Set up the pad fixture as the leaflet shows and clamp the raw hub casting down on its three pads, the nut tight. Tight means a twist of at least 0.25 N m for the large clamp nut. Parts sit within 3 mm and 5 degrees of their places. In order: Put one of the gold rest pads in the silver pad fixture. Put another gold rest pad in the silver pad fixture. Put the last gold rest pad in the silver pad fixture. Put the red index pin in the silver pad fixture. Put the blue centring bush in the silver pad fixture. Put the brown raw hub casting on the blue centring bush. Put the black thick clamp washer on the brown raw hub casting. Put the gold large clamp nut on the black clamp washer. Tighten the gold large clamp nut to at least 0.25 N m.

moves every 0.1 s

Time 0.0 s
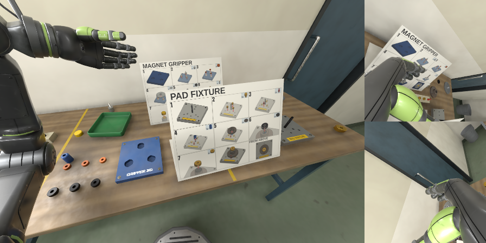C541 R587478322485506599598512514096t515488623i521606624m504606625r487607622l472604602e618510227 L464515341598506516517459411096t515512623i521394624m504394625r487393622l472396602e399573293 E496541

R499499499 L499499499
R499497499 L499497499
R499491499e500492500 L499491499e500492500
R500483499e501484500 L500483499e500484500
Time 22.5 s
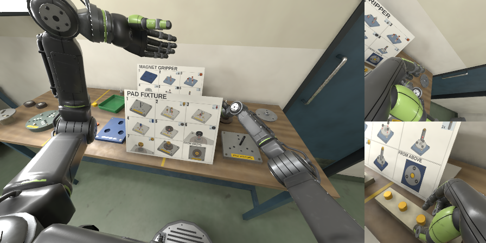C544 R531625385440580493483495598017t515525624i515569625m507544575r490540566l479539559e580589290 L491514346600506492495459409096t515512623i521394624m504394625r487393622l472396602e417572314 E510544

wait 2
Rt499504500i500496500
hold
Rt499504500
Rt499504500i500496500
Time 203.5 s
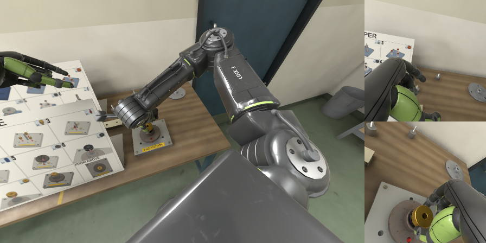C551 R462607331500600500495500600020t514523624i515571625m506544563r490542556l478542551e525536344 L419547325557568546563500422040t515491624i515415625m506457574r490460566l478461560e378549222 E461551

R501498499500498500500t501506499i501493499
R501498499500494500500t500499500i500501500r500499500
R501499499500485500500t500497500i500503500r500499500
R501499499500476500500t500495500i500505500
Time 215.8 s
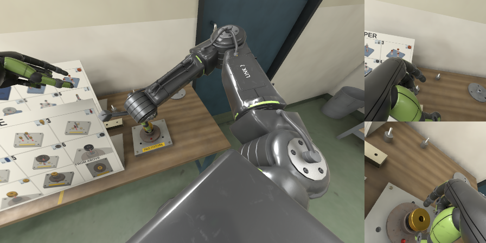C551 R462604332497600499476500597036t510512624i515581625m507544567r491540559l478540553e532535345 L419547325557568546563500422040t515491624i515415625m506457574r490460566l478461560e378549222 E461551

R507481514497500510500t506485500i500513500m500500506r499501505l500499503
R510473521497500513500t503496500i500504500m499500505r500499504l501498503
R513468524496500516500t501502501m499500504r500499503l501498503
R514467523495500518500r500500502l501500504
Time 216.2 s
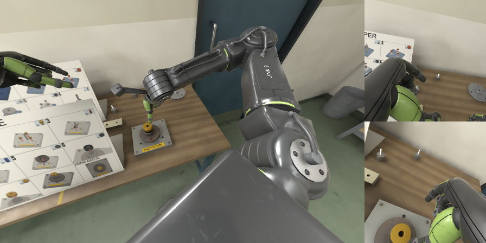C551 R466592341476597494476500597049t515503624i515589625m506544573r490540564l479538557e552536345 L419547325557568546563500422040t515491624i515415625m506457574r490460566l478461560e378549222 E461551

R513472518495500518500r500500502l501500502
R511478513496500517500t500501500l500500501
R509485508496500516500r500500501l500500501
R506490504497500514500
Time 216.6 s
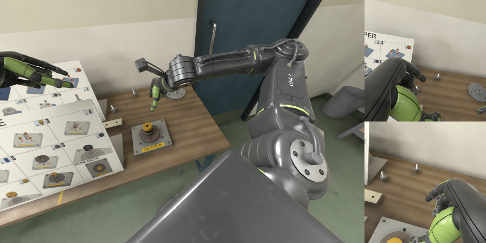C551 R469584347453587488476500597047t515504624i515589625m506544574r490540566l479539559e572541339 L419547326557568546563500422040t515491624i515415625m506457574r490460566l478461560e377549222 E461551

R504494501498500511500
R503497500498500508500
R501498499
hold
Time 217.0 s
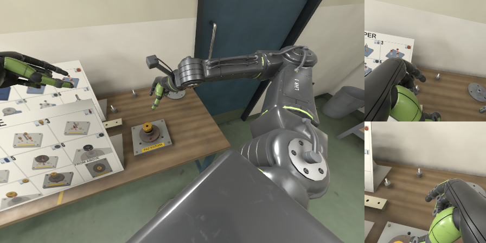C551 R470583347445582487476500597047t515504624i515589625m506544574r490540566l479539560e579544336 L418547326557568546563500422040t515491624i515415625m506457574r490460566l478461559e377549222 E461551

R500499499500500501500
R500499499
R500499498500500500500
hold
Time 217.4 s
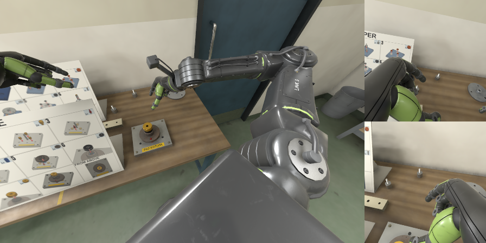C551 R470583347444582487476500597047t515504624i515589625m506544574r490540566l479539560e579545336 L419547326557568546563500422040t515491624i515415625m506457574r490460566l478461560e377549222 E461551

hold
hold
hold
hold
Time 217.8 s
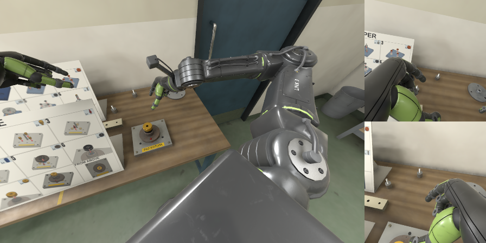C551 R470583347444582487476500597047t515504624i515589625m506544574r490540566l479539560e579545336 L419547326557568546563500422040t515491624i515415625m506457574r490460566l478461560e377549222 E461551

hold
hold
hold
hold
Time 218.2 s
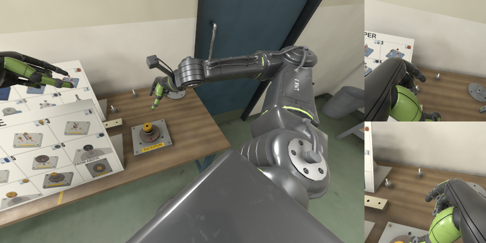C551 R470583347444582487476500597047t515504624i515589625m506544574r490540566l479539560e579544336 L419547326557568546563500422040t515491624i515415625m506457574r490460566l478461560e377549222 E461551

done
